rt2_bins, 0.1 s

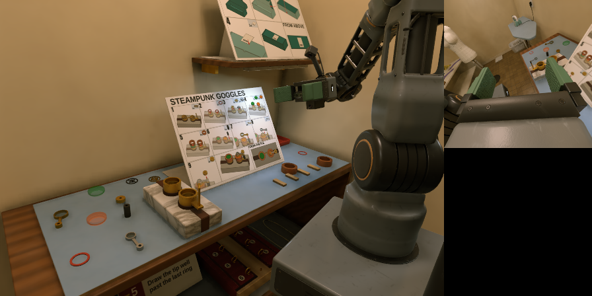R 317 -77 1171, 34 94 -7, 91 -35 -24, 94. Base. Camera -5 565 1291, 60 -71 -36, -75 -66 3

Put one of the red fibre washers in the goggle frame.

0 128 128 128 128 128 128 0 134 128 120
